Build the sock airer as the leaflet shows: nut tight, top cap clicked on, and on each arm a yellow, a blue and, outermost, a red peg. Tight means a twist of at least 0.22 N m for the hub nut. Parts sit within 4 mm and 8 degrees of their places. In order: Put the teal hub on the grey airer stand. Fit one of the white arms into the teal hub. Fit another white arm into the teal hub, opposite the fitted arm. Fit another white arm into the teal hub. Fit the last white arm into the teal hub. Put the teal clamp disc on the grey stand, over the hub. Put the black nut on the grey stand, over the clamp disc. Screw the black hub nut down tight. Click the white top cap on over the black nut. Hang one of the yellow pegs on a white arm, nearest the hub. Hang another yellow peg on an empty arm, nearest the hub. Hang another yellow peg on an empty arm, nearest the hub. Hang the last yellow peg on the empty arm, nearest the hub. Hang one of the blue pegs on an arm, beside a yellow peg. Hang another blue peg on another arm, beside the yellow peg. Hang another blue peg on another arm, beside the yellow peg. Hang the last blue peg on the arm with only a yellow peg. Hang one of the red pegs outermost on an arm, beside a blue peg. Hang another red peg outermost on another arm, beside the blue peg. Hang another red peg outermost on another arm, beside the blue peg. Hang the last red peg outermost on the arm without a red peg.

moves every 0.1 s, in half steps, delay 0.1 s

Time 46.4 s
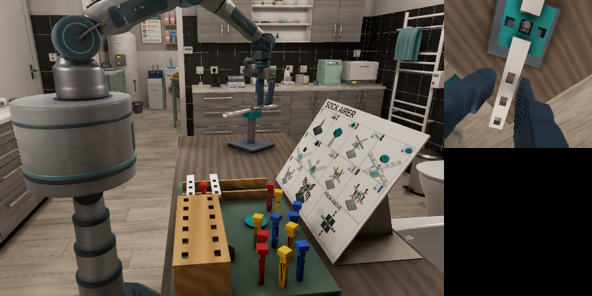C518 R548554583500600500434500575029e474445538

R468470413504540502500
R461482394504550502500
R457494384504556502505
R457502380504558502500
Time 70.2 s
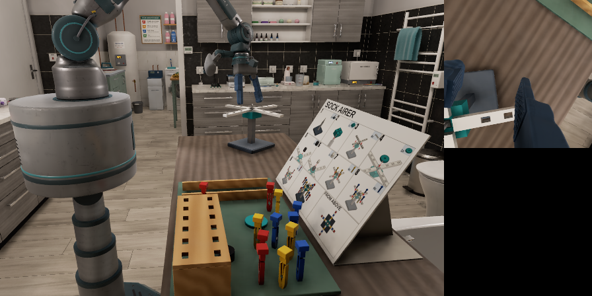C518 R524548536501597474405492469065e461419523

R494506402504528506500
R491508384506534506500
R488510376506538506500
R490512374506540504500
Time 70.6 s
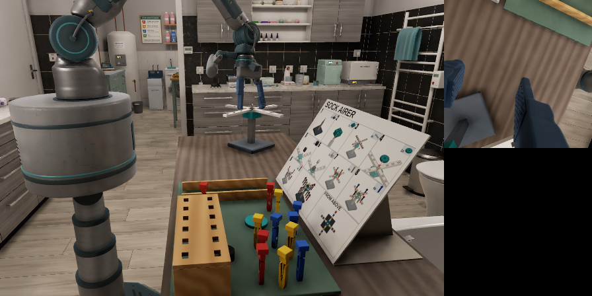C518 R522550513491597479401489491065e465417509

R491514384504538504500
R491514400504532502500
R492510422502526502500
R496506448502518500500
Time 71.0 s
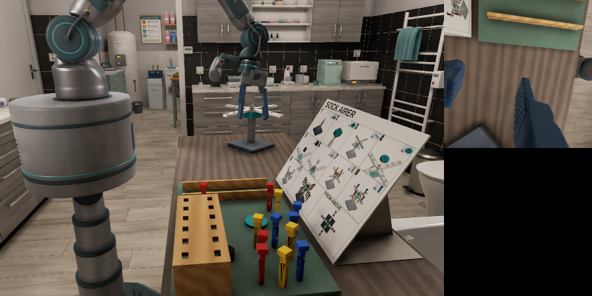C518 R521553492485598486402487515065e468418496

R496506458500514500500
R496510448502518500500
R496516422504526500500
R499522398504534498500
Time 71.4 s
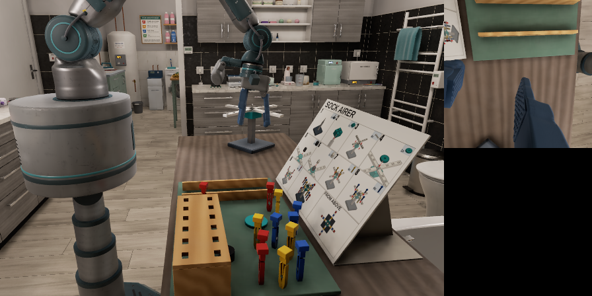C518 R521556480483598491405486528065e470420488

R499528386504538496500
R499532384506540496500
R501534384506538496500
R501536382504538494500
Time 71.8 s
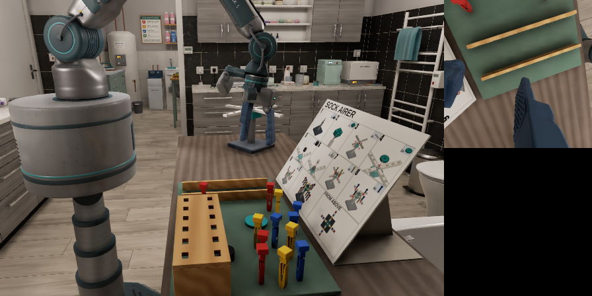C518 R522563456483599500416486553065e473426471

R501536382502536492500
R499538384502536492500
R497540388502534492500
R495544396502532492500
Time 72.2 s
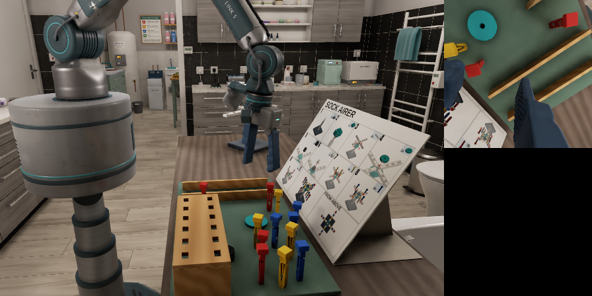C518 R522572431489599506433488573065e473435454

R494556416500524492500
R493574444500516494500
R495578472498508496500
R498564490498504498500
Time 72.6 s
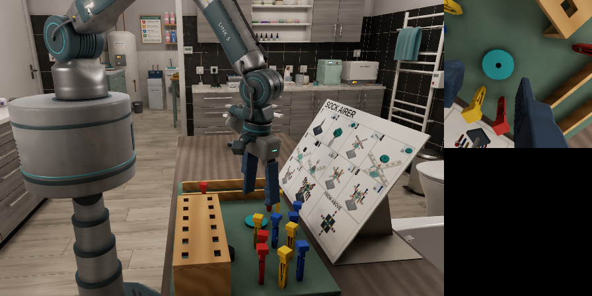C518 R521586418493599509443489581065e475447443

R500538500
R498514502
hold
hold
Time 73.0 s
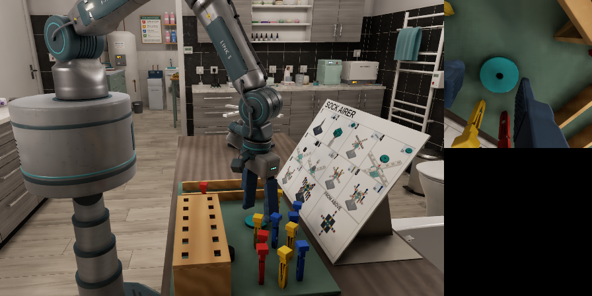C518 R521592418494599508443490582065e476451442

hold
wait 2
R496496504
hold
R498496504
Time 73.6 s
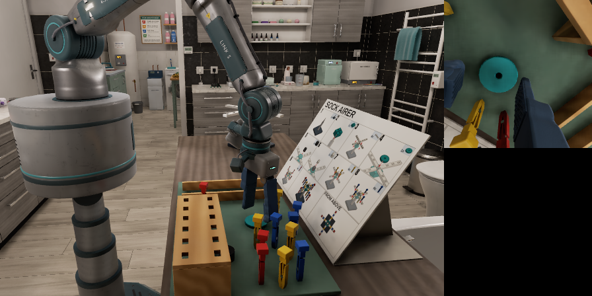C518 R521591418494599508443490581065e476450443

hold
hold
R496510500
R494522500502500500500
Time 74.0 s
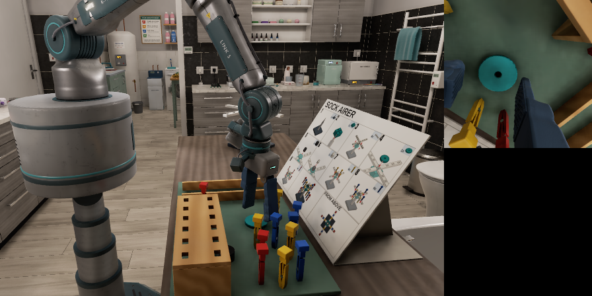C518 R521592418494600508443490581065e477451442

R494528500
R496524500
R496516502
R498508502
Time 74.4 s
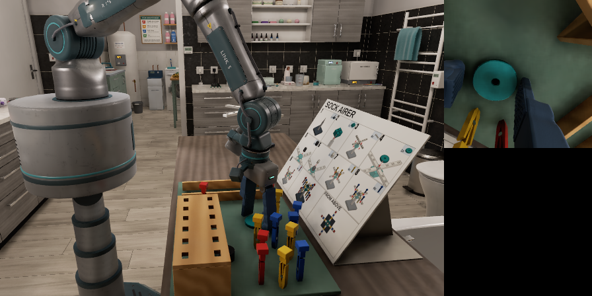C518 R521598419493599509443489581065e478455441

R500502500
R498500500
hold
R496496500500500498460
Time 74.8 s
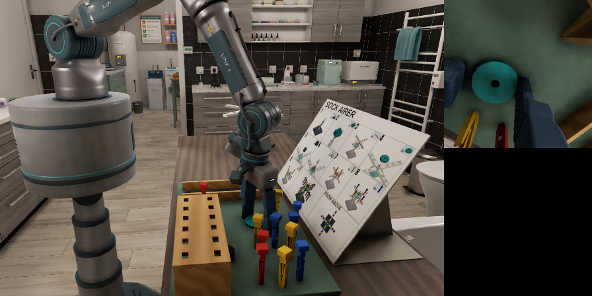C518 R521599418493599509443489581065e478456441

R498496500500500498460
R498496500500500500460
R498498502500500500460
R498498502500500500490
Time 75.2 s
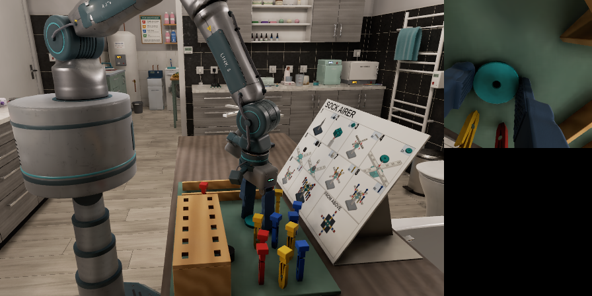C518 R521598418494599509443490581054e478456441

R496498502500500500490
R496494500500500500490
R498480500
R498466500
R498456502
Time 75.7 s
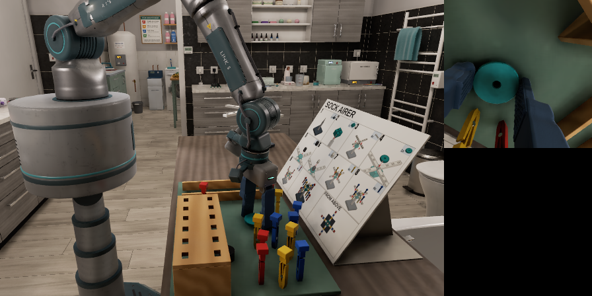C518 R521595418494599509443490581054e477453442

R496458502
R498470500
hold
hold
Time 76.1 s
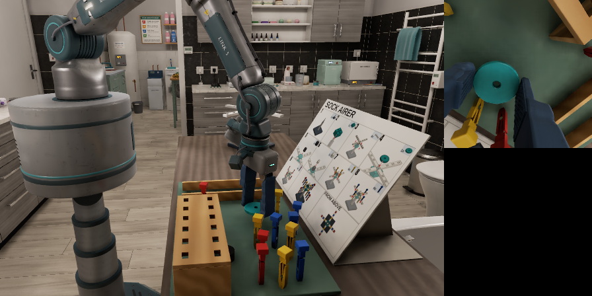C518 R521590418494599509443489581054e476449442

hold
R493484518500496500500
R486470539500492500500
R479450563498488500500
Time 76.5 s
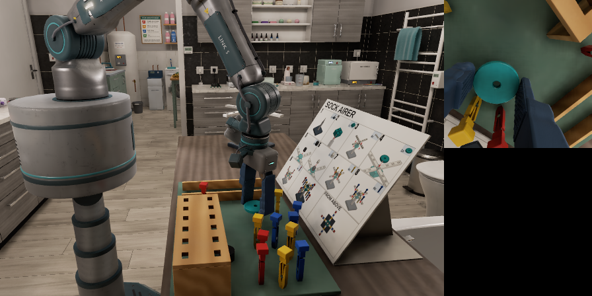C518 R520587422494599508441490580054e475446445

R472438581500486500500
R468430594500482500500
R466428598502480500500
R466426600502480500500
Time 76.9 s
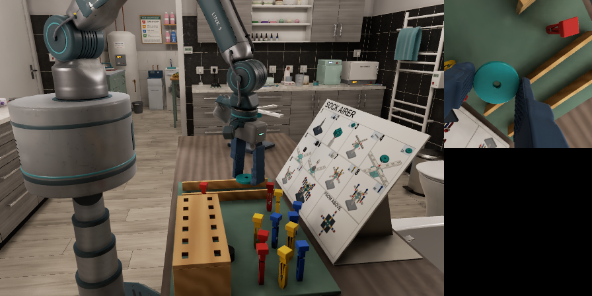C518 R514574440494600506431491572054e471429457

R467426602502482500500
R471430605502480502500
R477436609502480502500
R485444615500478502500
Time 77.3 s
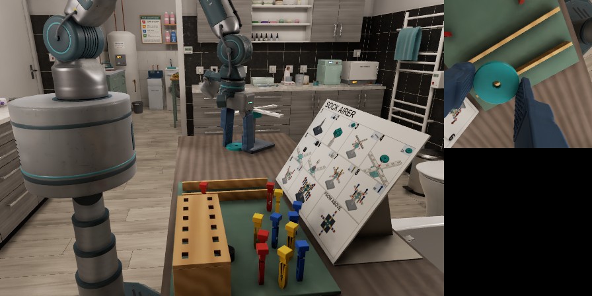C518 R508560461493600506422491561054e463416472

R493452618500478500500
R502460622502476500500
R508470624502476502500
R516480625502476502500
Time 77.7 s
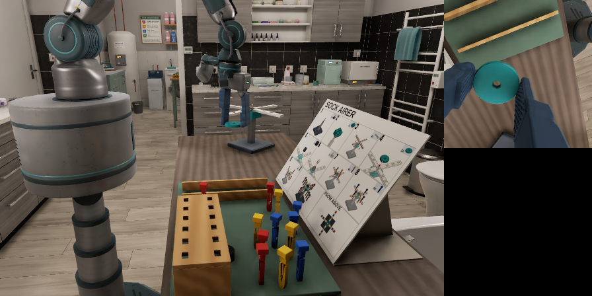C518 R508552486492600503412491547054e459410487

R524488625502476500500
R528494625504474500500
R532496625502474500500
R532498625502476500500
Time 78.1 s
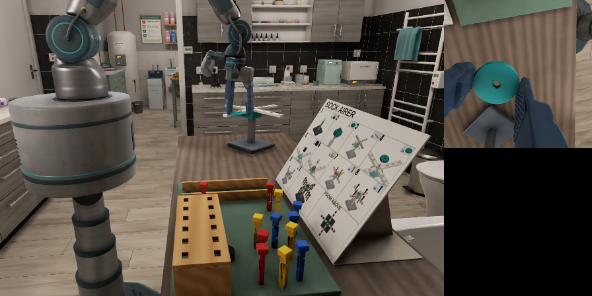C518 R514551511491600502405491531054e461412501

R532498625502476500500
R532500625502476500500
R532500625502476500500
R532500623502476500500
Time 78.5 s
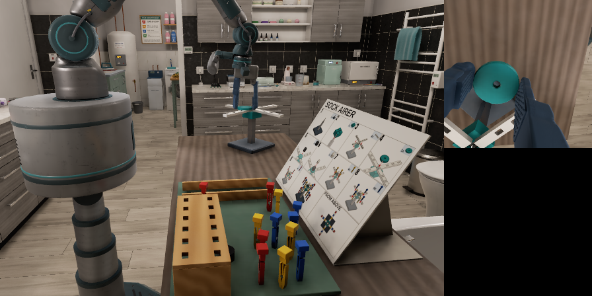C518 R521551537490600500401490514054e464418515

R531498621502476500500
R531498617502476500500
R529498607502478500500
R522500581502484500500
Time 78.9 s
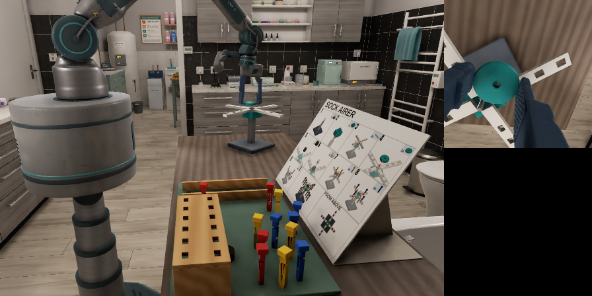C518 R528551561489599498401489497054e467427528

R513498555502490500500
R505498526504494500500
hold
hold
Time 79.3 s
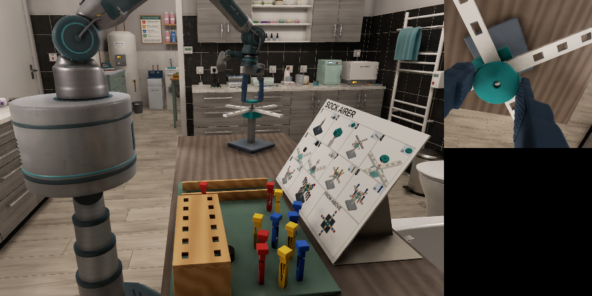C518 R529551569489599499401489491054e468431531

hold
hold
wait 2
R498498496500500498500
hold
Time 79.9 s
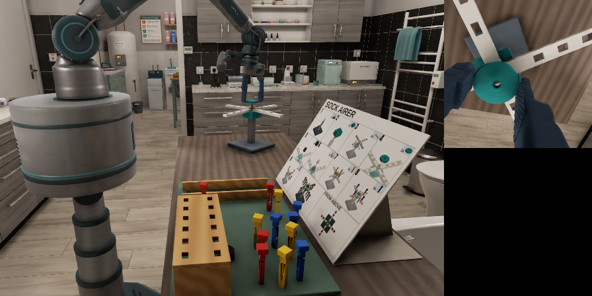C518 R530551568490599499401490492054e468431531

hold
hold
R500504500496500502500
R502514500494500502500
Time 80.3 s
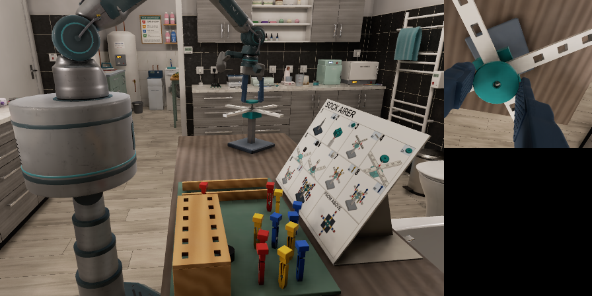C518 R530551568489599499401489492054e468431531

R500522500
R498522498
R498520496
R498516498
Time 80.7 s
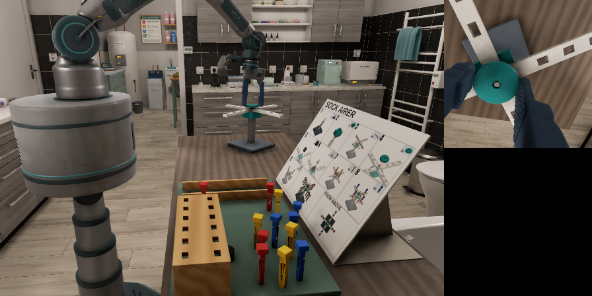C518 R530556568489599497401489492054e470435533

R498510498
hold
hold
hold
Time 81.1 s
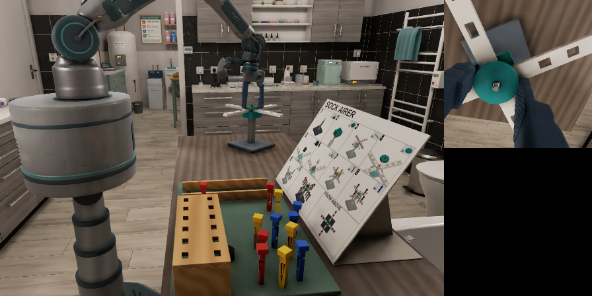C518 R530558568489599497401489492054e470435533

R498502498498500500515
R498502498500500500509
hold
R498498498
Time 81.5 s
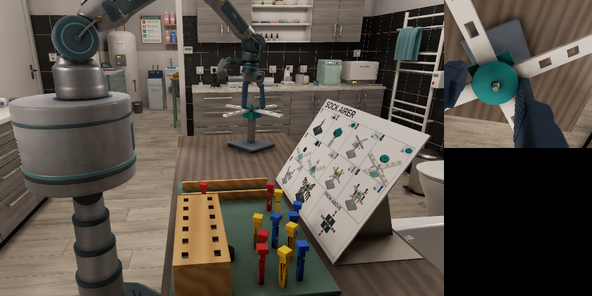C518 R530558568489599497401489492066e471435533

hold
hold
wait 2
R498490498
R496474498
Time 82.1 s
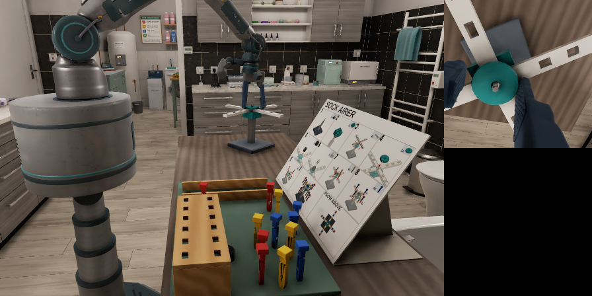C518 R530558568489599497401489492063e470435533

R494460492500502500500
R493452478498506500500
R494456452498510502500
R492468418498518502500
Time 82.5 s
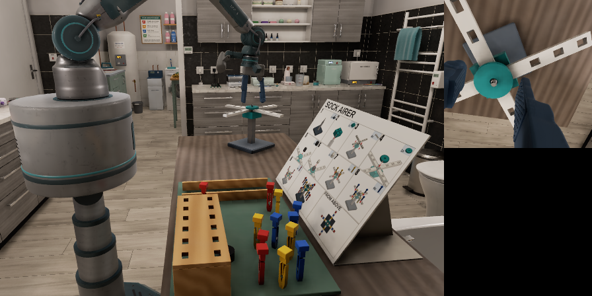C518 R529549564489599497401489496063e468429529

R489482390498526502500
R486492376498530502500
R486496374498530502480
R486498374496530502500
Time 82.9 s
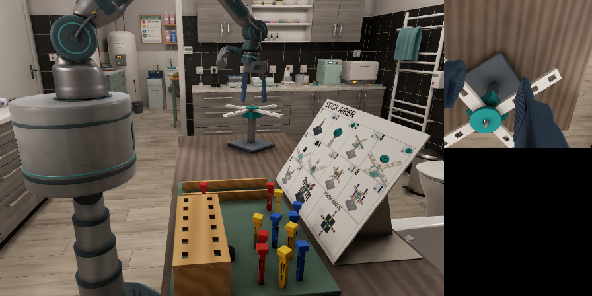C518 R527547540487599498402487516060e466421516

R486498376496528502500
R484502377496528504500
R486506374496530504500
R486508374494530502500
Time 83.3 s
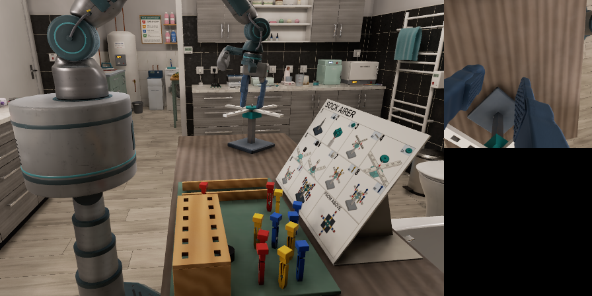C518 R524548514485599500408486536043e467418503

R486512376494528502500
R484516379494528502500
R484520379494528502500
R484522379494528502500
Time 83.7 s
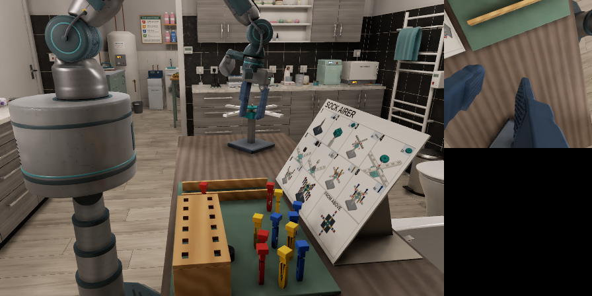C518 R522552488483599500418486555043e468418489

R485526381494528502500
R485528381494528502500
R485528381494528502500
R487528380494528502500
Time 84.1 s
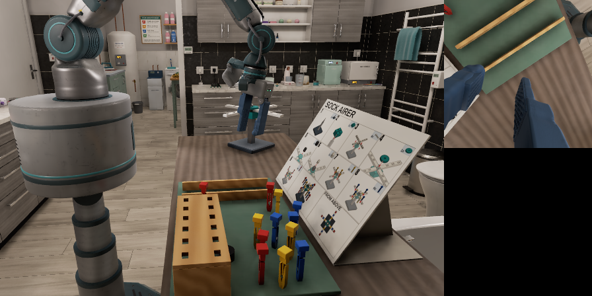C518 R519558463481598501431486571043e470422475

R487530380494528502500
R485530381494528502500
R485530381494528502500
R487530380492528502500
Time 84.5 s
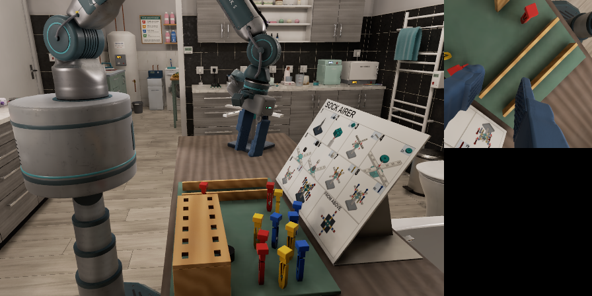C518 R517564438479598503448486584043e472429460

R487530380492528504500
R487528380492526502500
R485528381494526502500
R485528381494528502500
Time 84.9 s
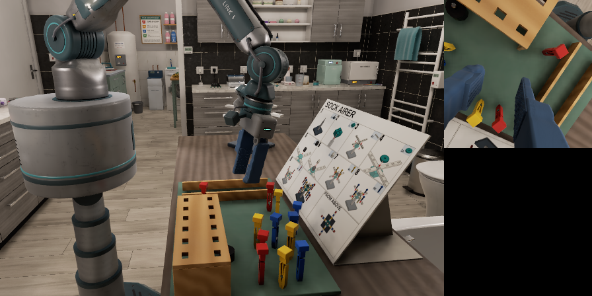C518 R514571413477597504466489593043e472440445

R487530382492528504500
R487528390492526502500
R490524404492522502500
R491516428494516502500
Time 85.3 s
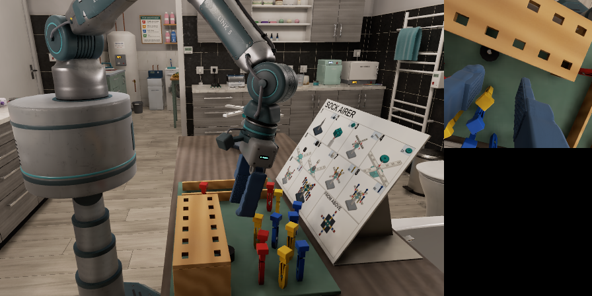C518 R512577390475597505485492599043e470453432

R494510456496508500500
R497502482
R498498496498500500500
R498496502498500500500
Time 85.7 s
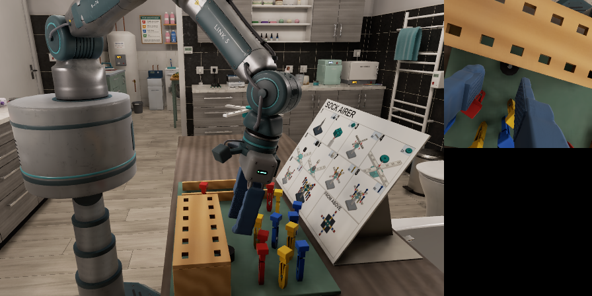C518 R511579384475597504489493599043e470457429

hold
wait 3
R498498502
R498496504
hold
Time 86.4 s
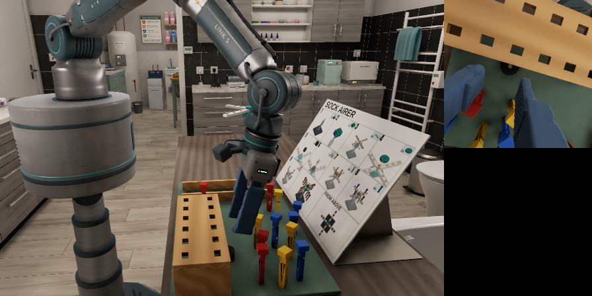C518 R512579384475597504489493599043e470456429

hold
hold
R494512500500500498500
R490528500500502496500
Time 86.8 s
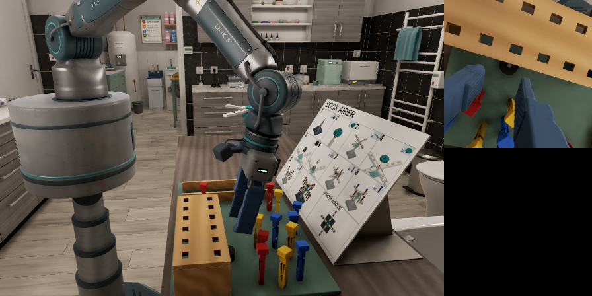C518 R512579384476597504489494599043e470457429

R486542501
R484546501
R484548503
R484548503
